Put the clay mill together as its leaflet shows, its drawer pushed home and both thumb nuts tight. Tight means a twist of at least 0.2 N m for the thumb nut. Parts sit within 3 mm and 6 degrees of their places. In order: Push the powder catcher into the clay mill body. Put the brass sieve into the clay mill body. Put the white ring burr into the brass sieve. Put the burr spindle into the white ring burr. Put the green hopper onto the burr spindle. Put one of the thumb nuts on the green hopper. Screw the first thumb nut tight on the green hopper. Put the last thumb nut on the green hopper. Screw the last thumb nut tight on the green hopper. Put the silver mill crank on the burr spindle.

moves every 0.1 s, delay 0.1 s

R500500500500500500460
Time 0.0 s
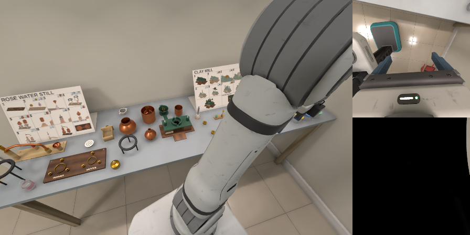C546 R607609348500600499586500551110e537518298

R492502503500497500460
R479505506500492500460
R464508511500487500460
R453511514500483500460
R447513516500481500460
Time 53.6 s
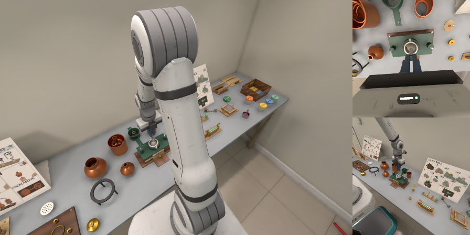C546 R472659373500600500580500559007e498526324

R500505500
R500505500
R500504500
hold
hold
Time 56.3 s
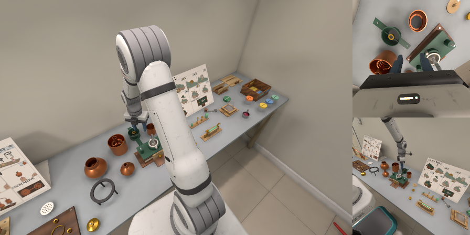C546 R451666388501600499598499479051e485538337

R465524525501539501532
R470523522500535500500
R481520514500526501500
R491516506501517501500
R498508501501509501500
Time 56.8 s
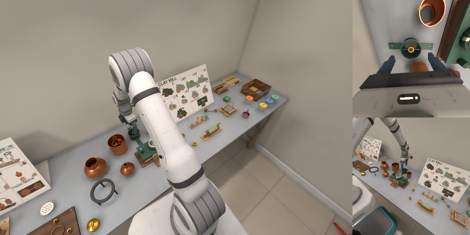C546 R435678400500600499565499424092e473553348

R500503500
hold
hold
hold
R503508500
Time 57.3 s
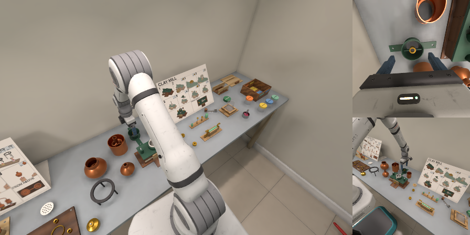C546 R435680400500600500561500421092e473554348

R506517500500499500500
R506523499
R503522500
R502518500
R501512500
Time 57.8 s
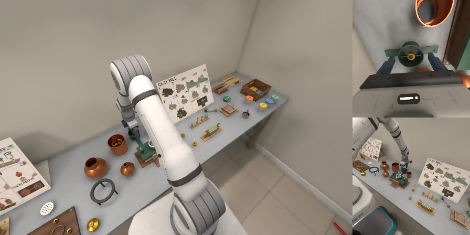C546 R437689400500600500561500421092e471559352

R500506500
R500502500
R500500500
hold
R500499500500500500469
hold
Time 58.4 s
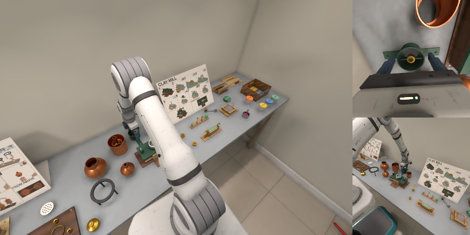C546 R437691400500600500561500421092e471560353

hold
hold
hold
hold
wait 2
R500488500500498500500
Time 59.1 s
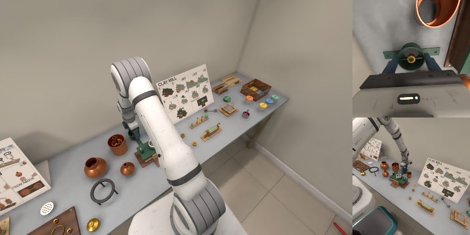C546 R437691400500600500561500421071e471560353

R500474500500495500500
R500458500501487500500
R502450498500478499500
R508448493500472499500
R516451487500469500500
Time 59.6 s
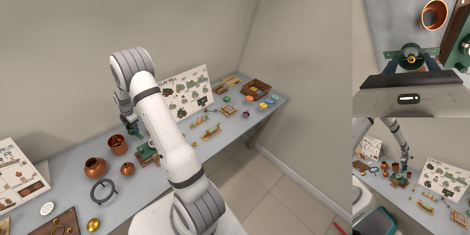C546 R438671399501600500581500441071e476548345

R525458480500469500500
R530463476500470499500
R534468473500471499500
R536471471499472499500
R537473470499472499500
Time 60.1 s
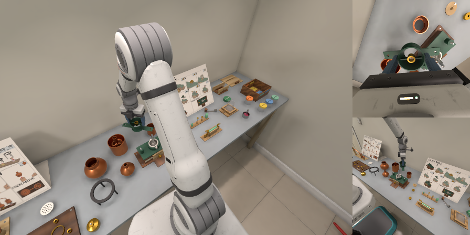C546 R453653387500600501600500490071e490531330

R537474471499472499500
R536478471500470499500
R534487473500469499500
R524507481500470499500
R513525490499473499500
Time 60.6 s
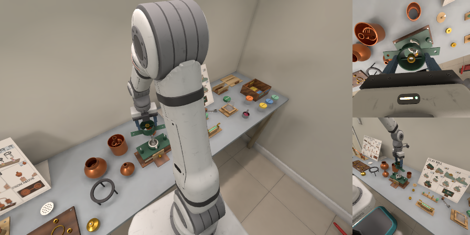C546 R470646374501600501591499542071e501522316

R505529497499480499500
R501520500500488500500
R500509499500494500500
hold
R500500500500500500500
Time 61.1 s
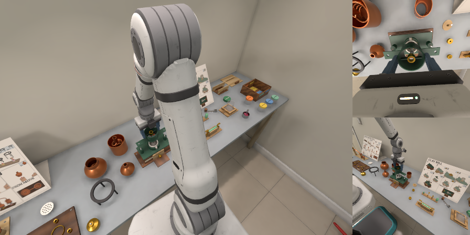C546 R471655373502600500580499560071e499525321

hold
hold
hold
hold
R500500500
R501502501
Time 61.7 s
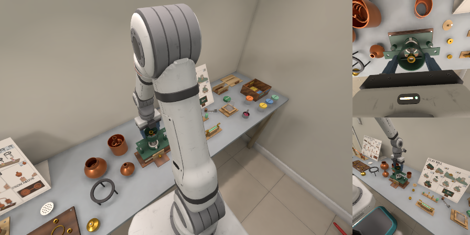C546 R471655373501600500580499559071e499525321

R501504501
R501505501
R500505500
R500505500
R500505500
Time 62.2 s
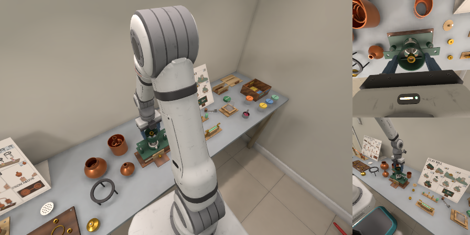C546 R471658373501600500580499559071e498526323

R500506500
R500506499
R500505499
R500504500
R500505500
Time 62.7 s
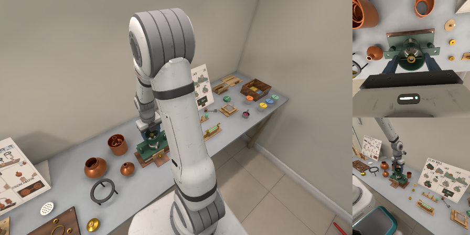C546 R471661373501600500580499559071e497527325

R500505500
R500505499
R500505499
R500506500
R500506500
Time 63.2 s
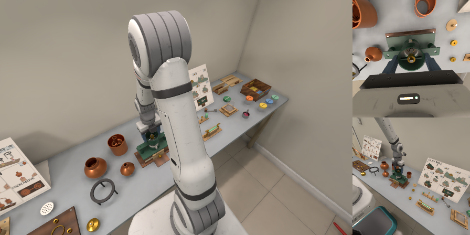C546 R471664373501600500580499559071e495528327

R501505500
R501505499
R500505500
R500505500
R500505500
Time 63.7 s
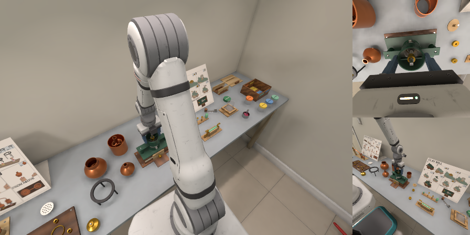C546 R471667373501600500580499559071e494530329

R500505499
R500505499
R500504500
hold
hold
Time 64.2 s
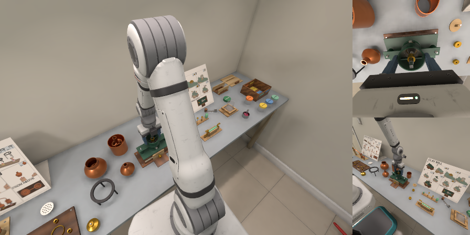C546 R471669373501600500580500560071e494531331

hold
R500499500500500500500
hold
hold
hold
R500500500500500500511
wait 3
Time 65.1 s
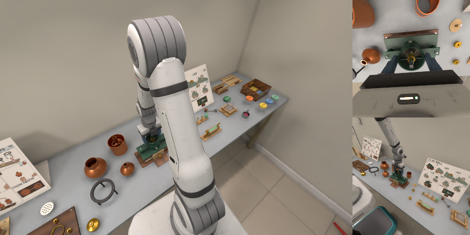C546 R471669373501600499580500560079e494531331

hold
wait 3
R500487500
R500473499500500499500
R500458499501496499500
R502454500500491500500
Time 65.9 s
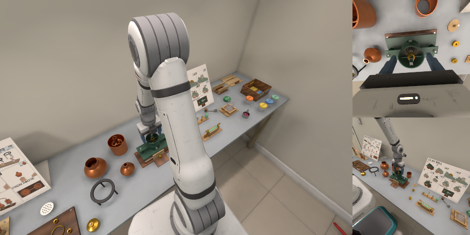C546 R471664373501600500580499560082e496528327

R512464503500486500500
R524482505500482500461
R536502507500480500500
R542513508500480500500
R546518508499481500500
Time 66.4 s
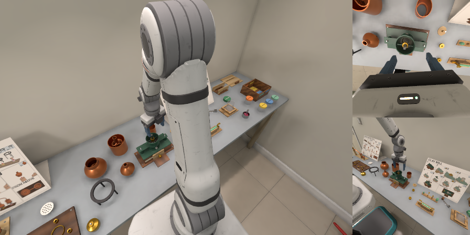C546 R480650375501600501563499578076e504523318

R547519509500481500500
R548520509500480500500
R548520509501480499500
R548519509501480499500
R547519509501480499500
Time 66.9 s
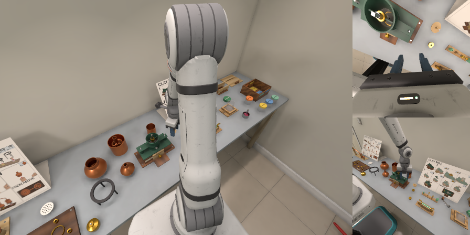C546 R505661380500600500529500596043e514526329

R546521509500480499500
R544522509500480499500
R538526508500480500500
R530531505500481500500
R521535504501482499500
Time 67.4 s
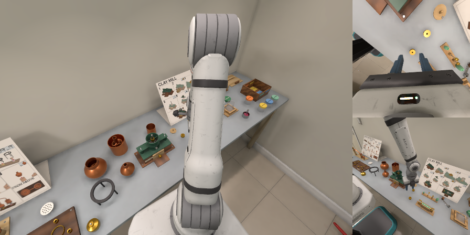C546 R527673384499600500494500600043e524534342

R513535503501483499500
R506528501501487499500
R502520500500492500500
R500510500500496500500
hold
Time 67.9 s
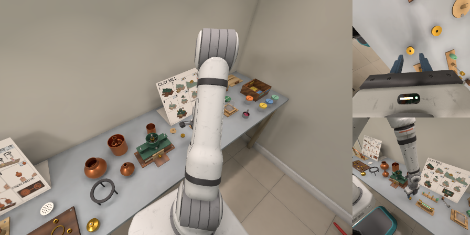C546 R531686385500600500473500596043e527541351

hold
hold
hold
R499512498
R498523497
R498525497
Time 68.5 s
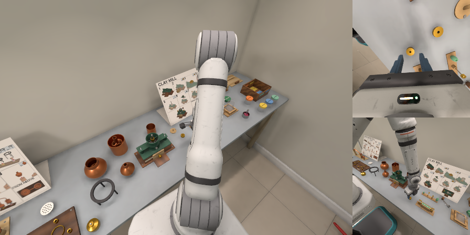C546 R531690385500600500471500596043e528545355

R499518499
R500510499
hold
hold
hold
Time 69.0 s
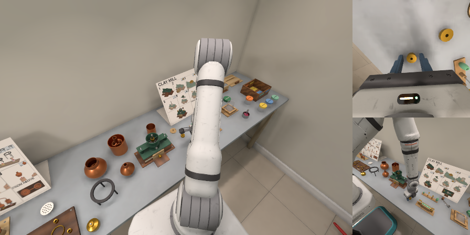C546 R531697384500600500471500596043e528549358

R500499500500500500472
hold
hold
R500500500
hold
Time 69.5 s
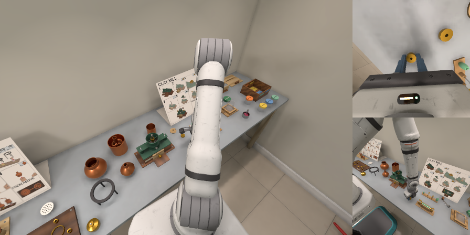C546 R531697384500600500471500596026e528549358

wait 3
R500488500500498500500
R500474500500495500500
R499459500500487500500
R496452500500478500500
R485452500500470500500
